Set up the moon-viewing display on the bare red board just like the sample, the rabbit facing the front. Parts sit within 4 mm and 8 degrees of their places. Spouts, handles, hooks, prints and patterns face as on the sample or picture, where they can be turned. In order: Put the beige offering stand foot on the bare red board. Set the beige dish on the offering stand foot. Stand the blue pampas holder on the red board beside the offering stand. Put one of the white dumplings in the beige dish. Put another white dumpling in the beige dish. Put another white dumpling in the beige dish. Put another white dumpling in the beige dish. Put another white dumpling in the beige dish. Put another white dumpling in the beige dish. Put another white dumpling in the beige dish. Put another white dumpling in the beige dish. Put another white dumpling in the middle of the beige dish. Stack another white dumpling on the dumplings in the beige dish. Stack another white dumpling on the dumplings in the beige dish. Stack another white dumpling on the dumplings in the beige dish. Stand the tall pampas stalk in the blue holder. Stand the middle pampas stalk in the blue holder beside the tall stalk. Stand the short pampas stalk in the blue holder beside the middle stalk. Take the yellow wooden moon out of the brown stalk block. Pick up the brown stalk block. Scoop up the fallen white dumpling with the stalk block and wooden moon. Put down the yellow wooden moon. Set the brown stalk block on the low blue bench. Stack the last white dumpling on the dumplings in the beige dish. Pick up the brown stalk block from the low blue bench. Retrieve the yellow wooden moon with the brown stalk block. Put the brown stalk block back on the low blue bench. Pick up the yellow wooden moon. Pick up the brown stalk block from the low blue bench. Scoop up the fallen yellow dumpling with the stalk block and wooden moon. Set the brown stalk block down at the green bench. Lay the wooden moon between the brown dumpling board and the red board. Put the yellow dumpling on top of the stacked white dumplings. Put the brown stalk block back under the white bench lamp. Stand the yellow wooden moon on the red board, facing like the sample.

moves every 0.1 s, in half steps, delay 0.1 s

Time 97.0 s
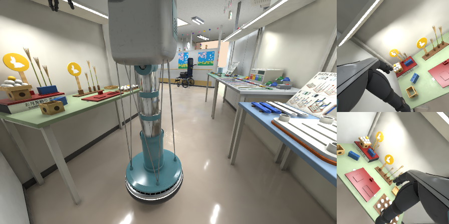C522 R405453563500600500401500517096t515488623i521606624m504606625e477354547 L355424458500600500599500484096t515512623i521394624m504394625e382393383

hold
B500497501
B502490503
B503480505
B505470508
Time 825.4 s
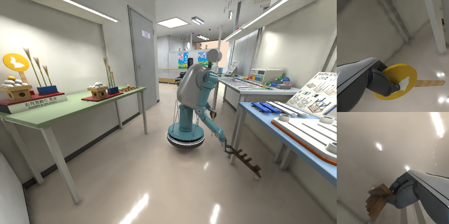C522 R655696482590533473466594503008t515537624i521559624m504560625e579606524 L651673629504600496403505522003t515463624i521445625m504445625e609586696

R502498500
hold
hold
hold
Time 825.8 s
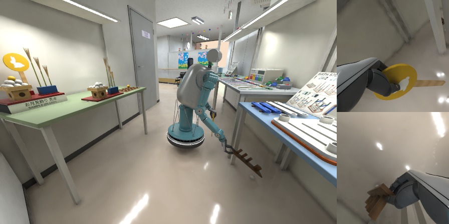C522 R655695482591533473467594503008t515537624i521559625m504560625e579606524 L651673629504600496403505522003t515463624i521445625m504445625e609586696

Lt501478491i500514494
hold
hold
Li498512495m500509496
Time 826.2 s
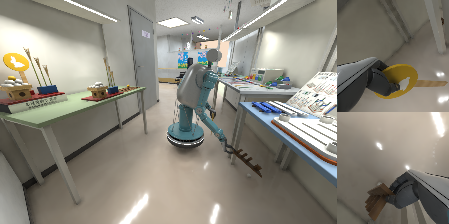C522 R655696482591533473467594503008t515537624i521559625m504560625e579606524 L651673629504600496403505522003t515463624i523446625m504444626e609586696

hold
hold
hold
hold
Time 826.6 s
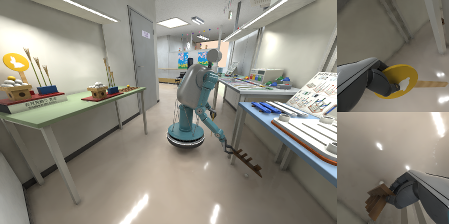C522 R655696482591533473467594503008t515537624i521559625m504560625e579606524 L651673629504600496403505522003t515463624i523446625m503444626e609586696

hold
hold
hold
hold
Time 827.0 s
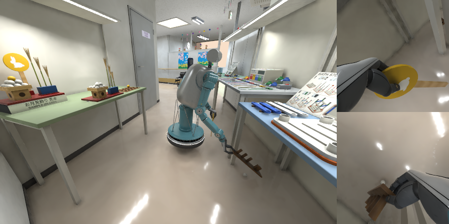C522 R655696482591533473467594503008t515537624i521559625m504560625e579606524 L651673629504600496403505522003t515463624i523446625m503444626e609586696

hold
hold
Lt503478491i497513495
hold
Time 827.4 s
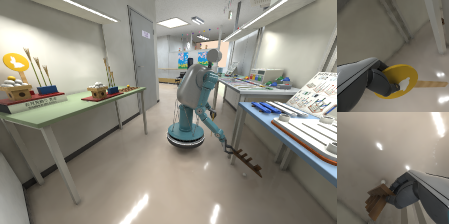C522 R655696482591533473467594503008t515537624i521559625m504560625e579606524 L651673629504600496403505522003t515463624i523445625m503444626e609586696

R507498497
R514498491 Li499515493
R529498479
R538498471
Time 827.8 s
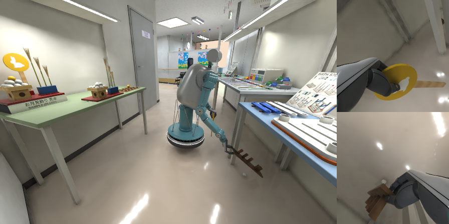C522 R657696481591533473467594503008t515537624i521559625m504560625e580606523 L651673629504600496403505522003t515463624i522445625m503445626e609586696

R549496467500500498500
R552496466m500488495 Li498513495
R549496467
R545496470
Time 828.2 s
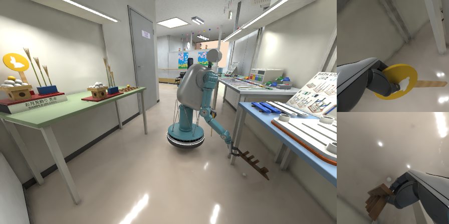C522 R668695474591533473467594503008t515537624i521559625m504560625e588607517 L651673629504600496403505522003t515463624i523445626m503445626e609586696

R533496478
R522496484 Li498514494
R509498494
R502498498498500500500
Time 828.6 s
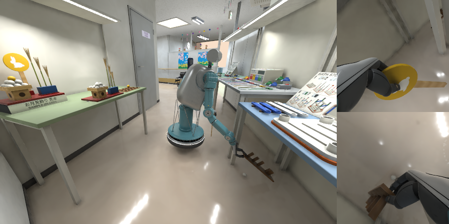C522 R674695469591533473467594503008t515537624i521559625m503559625e596607513 L651673629504600496403505522003t515463624i523445626m503445626e609586696

hold
hold
hold
B495505497
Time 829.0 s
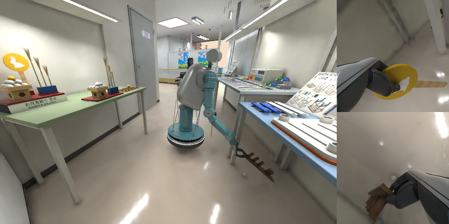C522 R674695469590534473466594503008t515537624i521559625m503559625e596607513 L651673629504600496403505522003t515463624i523445626m503445626e609586696

B486515493
B475527488
B467536485
B463541482
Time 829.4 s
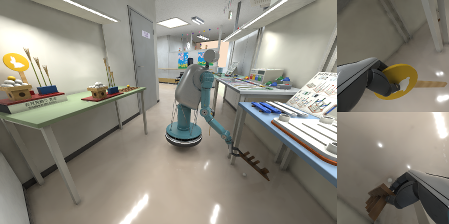C522 R664695475589534471466594504007t515537624i521559625m503559625e590607518 L645673635504600496403505525003t515463624i523445626m503445626e606586701

B462542481
B463541481
B466537483
B473530487
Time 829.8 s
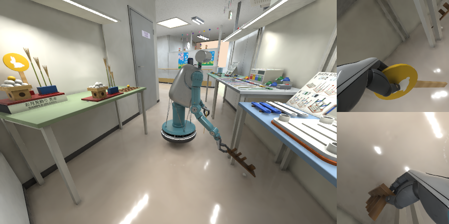C522 R642695488588534466466594506008t515537624i521559625m503559625e570607536 L632673649504600495405505530003t515463624i523445626m503445626e596586717

B482520491
Lt503478491i497515493m501509495 B492509496
hold
hold
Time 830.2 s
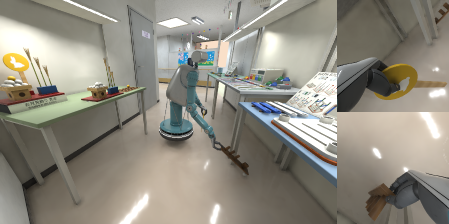C522 R633695494587534464466594506008t515537624i521559625m503559625e560607545 L627673655504600495405505532003t515463624i522445625m503445625e592586726

hold
hold
hold
R505502495
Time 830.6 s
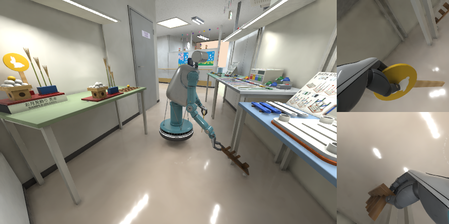C522 R633695493587534464466594506008t515537624i521559625m503559625e561607545 L628673655504600495405505532003t516463624i521445625m503445625e592586726

R508508489500500498500
R513510486500500500500
R511510486502500500500
R511510488502500500500
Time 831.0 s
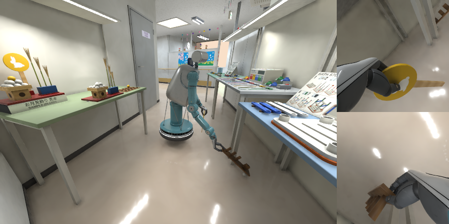C522 R635697491587535464466594507008t515537624i521559625m503559625e564607542 L628673655504600495405505532003t516463624i521445625m503445625e592586726

R505510493502500502500
R493506507
R476502520
R451500539499500496500
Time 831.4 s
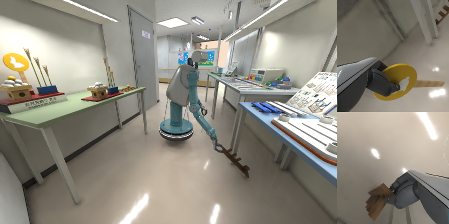C522 R635699491586537465463593508007t515537624i521559625m503559625e568606539 L628673655504600495405505532003t516463624i521445625m503445625e592586726

R434498554
R422492562497500495500
R423484560495500493500
R440480545495500493500
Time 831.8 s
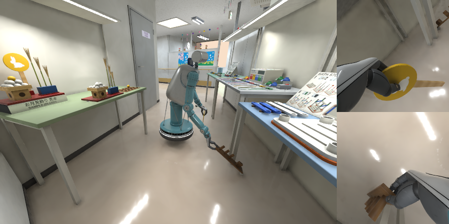C522 R621698502586535464465593508007t515537624i521559625m503559625e553607549 L628673655504600495405505532003t516463624i521445625m503445625e592586726

R464480529t501530485m502488494
R485486513
R495494505499500496500
hold
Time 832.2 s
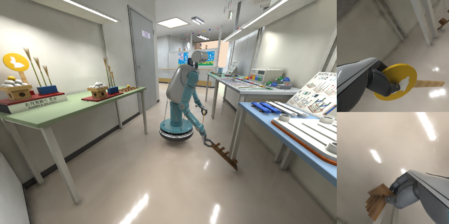C522 R614695507587533464467594507008t515537624i521559624m504560625e542605557 L628673655504600495405505532003t516463624i521445625m503445625e592586726

hold
hold
hold
R502498498
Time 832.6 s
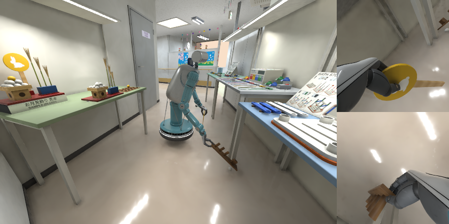C522 R614695507587533464467594506008t515537624i521559624m505560625e542605557 L628673655504600495405505532003t516463624i521445625m503445625e592586726

hold
hold
hold
hold
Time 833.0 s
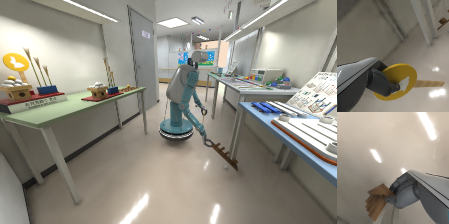C522 R614695507587533464467594506008t515537624i521559624m505560625e542605557 L628673655504600495405505532003t516463624i521445625m503445625e592586726

hold
hold
hold
hold
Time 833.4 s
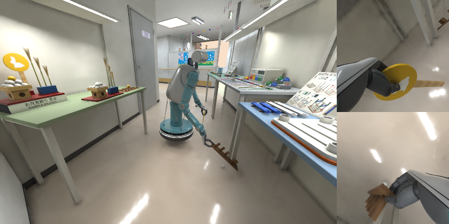C522 R614695507587533464467594506008t515537624i521559624m505560625e542605557 L628673655504600495405505532003t516463624i521445625m503445625e592586726

hold
hold
hold
hold
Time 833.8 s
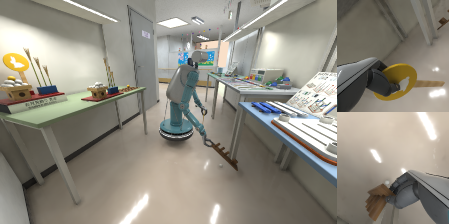C522 R614695507587533464467594506008t515537624i521559624m505560625e542605557 L628673655504600495405505532003t516463624i521445625m503445625e592586726

hold
hold
hold
hold
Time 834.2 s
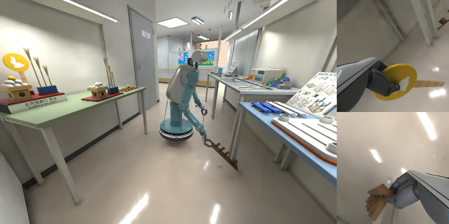C522 R614695507587533464467594506008t515537624i521559624m505560625e542605557 L628673655504600495405505532003t516463624i521445625m503445625e592586726

hold
hold
hold
hold
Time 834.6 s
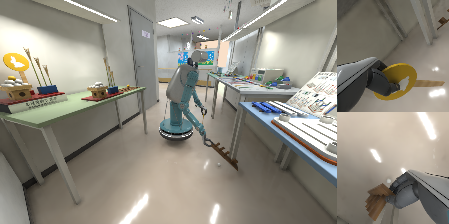C522 R614695507587533464467594506008t515537624i521559624m505560625e542605557 L628673655504600495405505532003t516463624i521445625m503445625e592586726

R498494502
R493490503498498498500t502531485
R484480507
R479470512498496498500
R473462515498496498500e447482508
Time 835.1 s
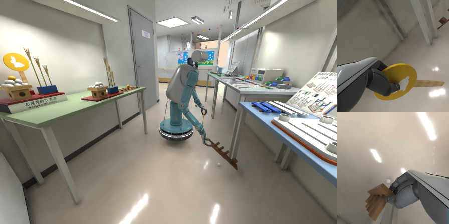C522 R612693508587533464467594506008t515537624i521559624m505560625e540604558 L628673655504600495405505532003t516463624i521445625m503445625e592586726

R470460518498496498500e444478505
R466458518498496498500
R468458518499494496500
R471462514
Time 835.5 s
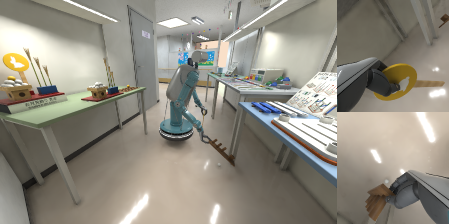C522 R606685511588533467466594505008t515537624i521559624m505560625e529600561 L628673655504600495405505532003t516463624i521445625m503445625e592586726

R475468511498496498500
R484476509
R491484506
R495492503501498496500 Lt502478491i499516493
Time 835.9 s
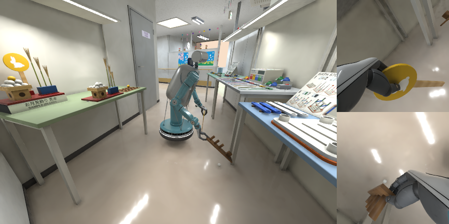C522 R601679514589533469466594504008t515537624i521559624m505560625e521596563 L628673655504600495405505532003t516463624i521445625m503445625e592586726

hold
hold
R500498500498500498500
hold
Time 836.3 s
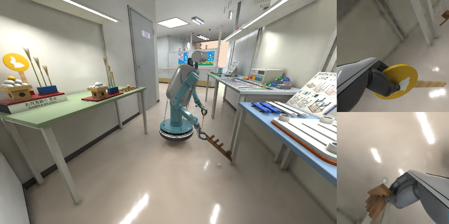C522 R600678515590533470467594504008t515537624i521559624m505560625e520595562 L628673655504600495405505532003t515464624i524446625m503445625e592586726

hold
L504502503502498500500
L513506509504490503500
Rt503531485 L525514519507480505500e496512489
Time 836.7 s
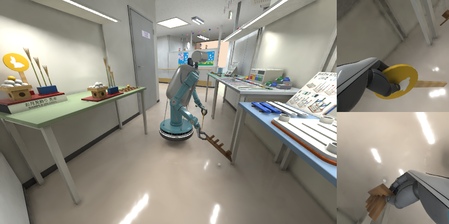C522 R600678514590533470467594504008t515537624i521559624m505560625e520595562 L628673655503600496405505532003t515464624i524446625m503445625e592586726

L536522532510468510500e491518482
L542530545513456515500e491524474
L542536557516444522500e491528465
L531542569517434528500i496516493e489532461
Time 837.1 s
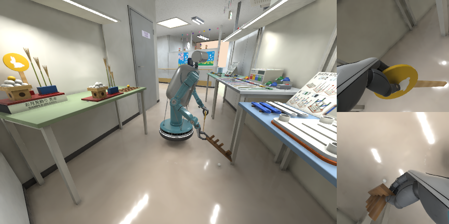C522 R600678514590533470467594504008t516537624i521559624m505560625e520595562 L635678662497600503401496510003t515464624i524446625m503445625e591590722

L517544579514426533500e488532459
L493548584511418537500e484532458
L469548584506414540500e480528457
L444548574500412543500e477524463
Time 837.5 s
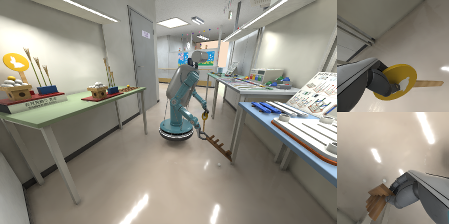C522 R600678514590533470467594504008t516537624i521559624m505560625e520595562 L637687678470595503413475457003t515464624i520446625m503445625e589596714

L426544563492414541500e471518472
L413538548487416536500e463512480
L410530533484422529500e456508485
L411522519483430523500e453504489
